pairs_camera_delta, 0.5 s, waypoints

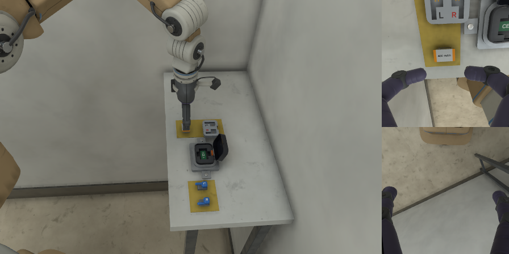R -202 211 278, -5 65 76, 43 -67 61, 126, tips 0 -74 146, 0 74 147. L -16 -27 854, -3 65 76, 7 76 -65, 46, tips 0 31 130, 0 -31 131. Base. Camera 688, 5 -65 -76

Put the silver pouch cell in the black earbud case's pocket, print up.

R: position x=+0 y=+0 z=+0 | L: position x=+1 y=+27 z=+36 rotation rx=-0.1 ry=+0.5 rz=-1.8 grip=+1 thumb thumb_x=+0 thumb_y=+0 thumb_z=+0 index index_x=+0 index_y=+0 index_z=+0 | base forward=+0 left=+0 turn_left=+0.0
